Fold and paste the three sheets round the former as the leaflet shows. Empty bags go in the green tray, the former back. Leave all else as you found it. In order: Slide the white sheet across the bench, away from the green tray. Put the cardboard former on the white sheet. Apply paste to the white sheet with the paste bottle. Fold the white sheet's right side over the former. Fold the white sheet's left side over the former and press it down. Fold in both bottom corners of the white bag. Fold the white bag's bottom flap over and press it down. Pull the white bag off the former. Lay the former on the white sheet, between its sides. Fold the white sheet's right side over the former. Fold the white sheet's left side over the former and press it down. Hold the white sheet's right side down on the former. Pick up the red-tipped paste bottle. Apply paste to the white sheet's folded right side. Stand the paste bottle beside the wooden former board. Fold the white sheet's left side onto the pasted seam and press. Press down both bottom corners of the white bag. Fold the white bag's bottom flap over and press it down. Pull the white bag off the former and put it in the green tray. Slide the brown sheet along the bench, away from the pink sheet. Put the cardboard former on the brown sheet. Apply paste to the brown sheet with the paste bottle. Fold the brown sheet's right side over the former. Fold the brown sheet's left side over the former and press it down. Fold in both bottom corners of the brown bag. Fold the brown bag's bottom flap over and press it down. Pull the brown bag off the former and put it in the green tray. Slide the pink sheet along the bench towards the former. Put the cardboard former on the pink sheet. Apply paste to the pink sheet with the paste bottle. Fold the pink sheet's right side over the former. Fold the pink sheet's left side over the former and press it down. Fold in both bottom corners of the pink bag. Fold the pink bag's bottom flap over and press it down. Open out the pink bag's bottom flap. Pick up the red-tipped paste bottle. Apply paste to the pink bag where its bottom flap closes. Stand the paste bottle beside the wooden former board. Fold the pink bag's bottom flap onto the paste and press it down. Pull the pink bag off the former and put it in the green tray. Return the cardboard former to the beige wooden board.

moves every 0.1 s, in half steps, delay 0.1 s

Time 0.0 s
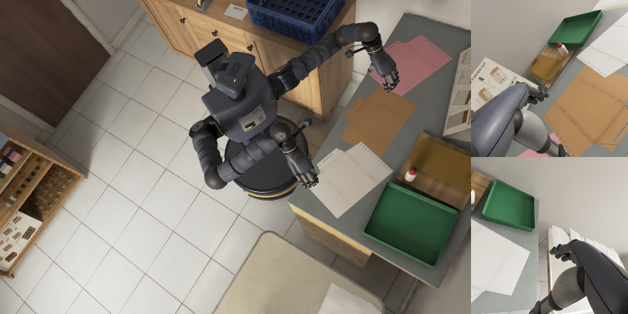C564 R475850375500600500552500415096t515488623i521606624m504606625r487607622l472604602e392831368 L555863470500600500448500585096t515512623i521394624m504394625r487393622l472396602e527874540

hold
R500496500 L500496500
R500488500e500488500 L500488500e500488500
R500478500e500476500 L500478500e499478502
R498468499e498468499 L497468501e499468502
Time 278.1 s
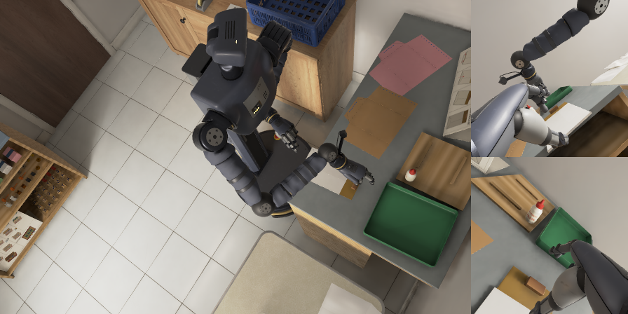C564 R524890378504600498588495453096t515488623i524606624m506607625r490540566l479539559e433848343 L460891419543571444457571556089t518503626i524394624m507404626r490461565l479462557e458861535

Lm500490499
Lt499504499
Lm500498500
hold
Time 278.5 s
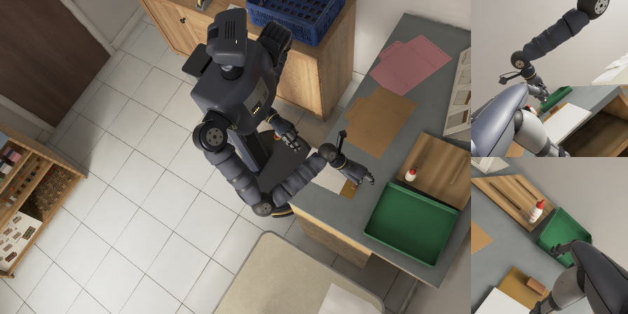C564 R524890378504600498588495453096t515488623i524606624m506607625r490540566l479539559e433848343 L460891419543571444457571556096t515513623i524395624m506394625r490460566l478461559e458861535

hold
R497514492500504500500t500505501i500494501m500494500e497500496 L506518501490502493500t500494502i500506501m500506500
R495526484500508500500t500511501i500488501m500488500e492504498 L516540499479506485500t500488502i500512501m500512500
R495524484500508500500t500512501i500487501m500488500e491506500 L525556495475508483500i500511500m500512500
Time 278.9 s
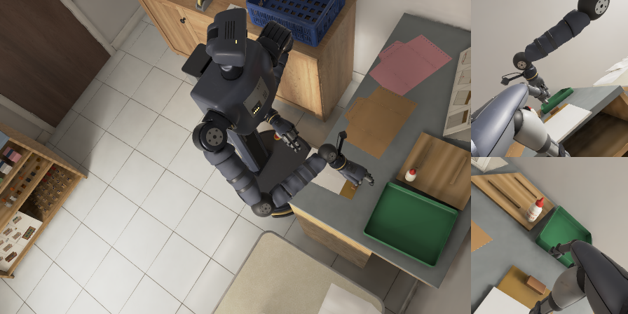C564 R523892377504600497587495452096t515491624i524601625m506603625r490540566l479539559e433848343 L461894419545566439461575553096t515510624i524399626m506397625r490460566l478461559e460862534

R496516489500506500500t500513500i500489500m500488500 L532564489477508484500t500489500i500507499m500512500
R497508496t500512500i500489500m500488500 L531560487483504489500t500491499i500508499m500512500
R498502499t500513500i500490500m500488500 L530550486491502496500t500491499i500511500m500512500
Rt500512500i500490500m500488500 L519532489t500489500i500511500m500512500
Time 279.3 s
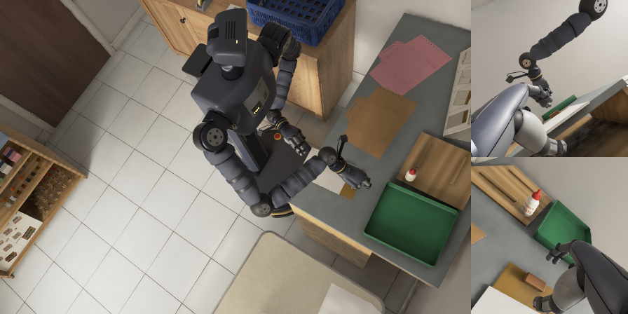C564 R523895375504600497586495448061t515509624i524584626m506585625r490540566l479539559e432849343 L468908416548550428472587541064t515494624i524414625m506415625r490460566l478461559e468867525

Rt500503500i500500499m500499500 L509514496500500500500t500488500i500512500m500512500
Rt500508499i500497499m500497499r500500499l500501499 L501504498t500489500i500512500m500511500
Rt500503500i500497500m500497500r500500501l501500500 L501500498t500490500i500505500m500505500
Rt500505499i500495500m500495499r499500500 L506500496t500501500i500502500m500501500
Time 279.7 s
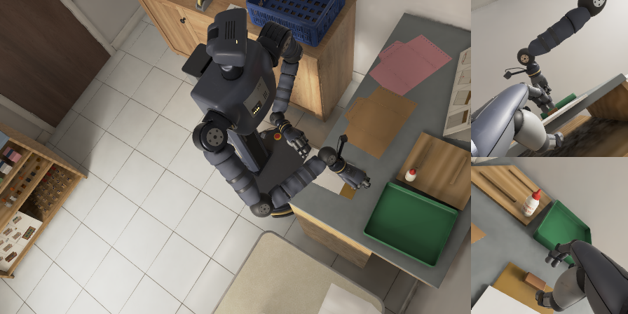C564 R523895375504600497586495449046t515518624i524579625m506579625r490540565l479539559e432849343 L469910415548550428472587541038t515481624i524428626m506428625r490460566l478461559e469867523

R500502500t500499500i500498500m500498500r500500501l500500501 L513500493t500497499i500503499m500503499
R500506500t500504500i500498500m500498500 L520500488t500498500i500503500m500502500
R500514500t500498500i500499500m500500501 L527500482t500495500m500502500
R500524500t500499500 L527500482t501489498i499505499m500504499r500499498l501499498
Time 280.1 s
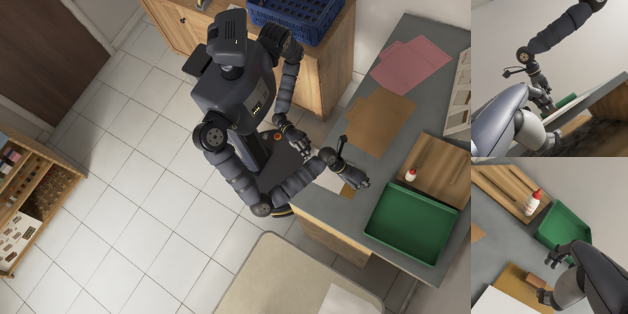C564 R523896375504600497586495449042t515520624i524576625m506576625r490540566l478539560e431849343 L473910413548550428472587541034t515478624i524430625m506430625r490460566l478461559e470867523

R500530500 L522500487t500496500i500505500m500504500r500499500l501500500
R500534500 L513500493t500497500m500504500r500500501l500500501
R499534502t500503500i500496500m500495499 Lt499500501i500503501m500503501
R499526502t500511500i500489500m500487499 Lt499498500i500505500m500504500
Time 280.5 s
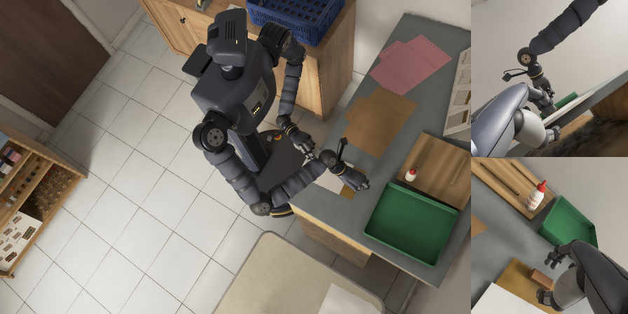C564 R523903375504600497586495449043t515518624i523576625m506577626r490540566l478539560e431851345 L477910410548550428472587541023t516473624i524434625m506434625r490460566l479461559e472868521

R500516500i500489500 Lt500497500i500505500m500504500
R498508499t500510500i500488500m500488500 Lt500496500i500506500m500505500
R500504500t500509500i500490500m500491500 Li500505500m500504500
Rt500508500i500495500m500496500 Lt500497500i500506500m500505500
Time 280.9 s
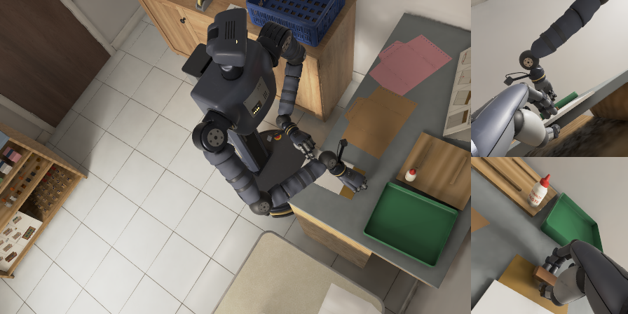C564 R523906375504600497586495449018t515529624i524562625m506562625r490540566l478539560e430852346 L477910410548550428472587541014t515469624i524440626m506440625r490460566l478461560e472868521

Rt500501499i500499499m500499499 Lt500497500i500501499m500505500
Rt501508497i499496498m500497498r500500498l501500498 Lt500496500m500501500
Rt502515495i498492497m499493497r500500497l501500497 Lt500496500
Rt502517494m499492496 Lt500496500m500499499
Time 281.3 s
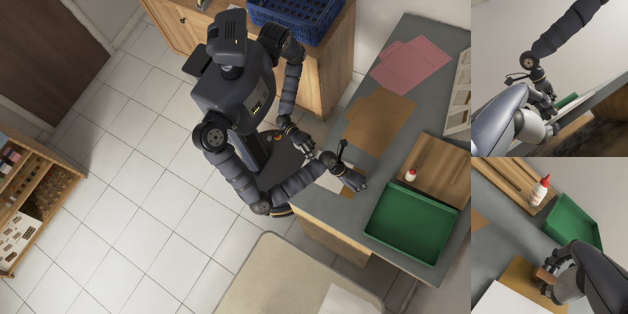C564 R523906375504600497586495449016t515530624i524561625m506561625r490540565l479539559e430852346 L477909410548550428472587541009t515466624i524442625m506442626r490460566l478461560e472868521

Rt502517495i499490497m499491497r500500497l501500497 Lt500496499i499504499m500505498r500500499l501500499
Rr500500497 Lt501490496i498507498m499509496r500500497l501500497
Rm500491497l500500498 Lt502484494i498510497m499512495
Rr500500497l500500498 Lr500500497l501500497
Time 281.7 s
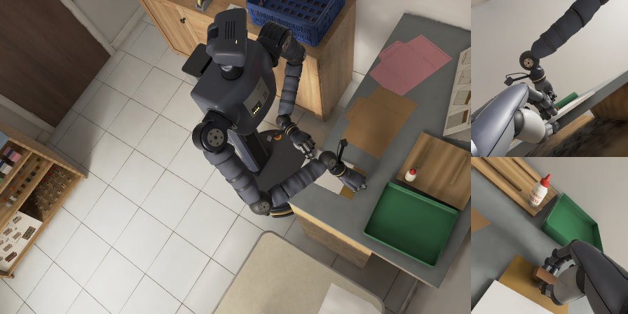C564 R523906375504600497586495449015t515530624i524560625m506560625r491540561l479539555e430852346 L477909410548550428472587541006t515464624i523443625m506442625r490460564l479461557e472868521

Lr500500497l501499497
Rr499500497l500501498 Li499507497r500500497
Lr500500497l500500498
Lt501485494r500500497l500500498
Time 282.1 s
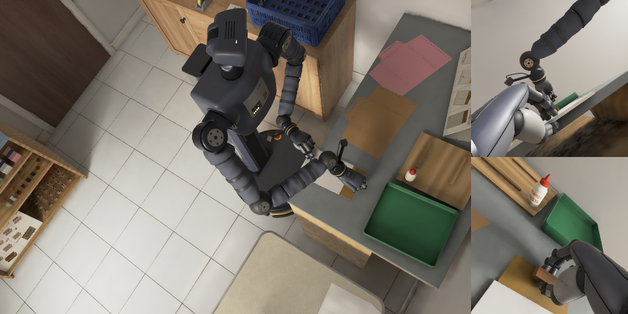C564 R523906375504600497586495449015t515530624i524560625m506560625r490540558l479540553e430852346 L477909410548549427472587541006t515464624i523444625m506442625r490460561l479460555e472868521

Rr500501498l500501498
hold
Lr500499498l500499498
Ri498491497r500502499l500501499
hold
Lr499499499l500499499
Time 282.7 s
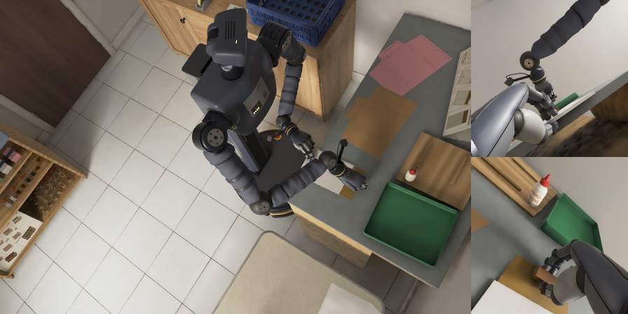C564 R523906375504600497586495449015t515530624i524560625m506560625r490542556l478542551e430852346 L477909410548549427472587541006t515463623i524444625m506442625r491459557l479459551e472868521

R502500501 L498500504
R504500502 L496500507
R507498504500502500500 L494502513r500498499
R509498504 L491500518
R513500504 L487500525502502501500
